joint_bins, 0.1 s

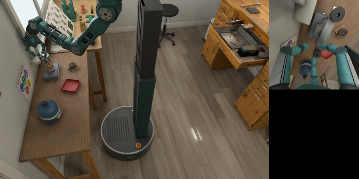R joints 22 33 90 10 -84 167, 571 -176 227, 0 0 -100, -99 12 0, 43, tips 0 -28 152, 24 14 152, -28 16 153. Torso joints 825. Base. Camera 84 871 1048, -10 -63 -77, -99 13 2

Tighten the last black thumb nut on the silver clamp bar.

128 124 136 129 124 128 69 128 128 128 128 128 128 129 128 128 128 128 128 128
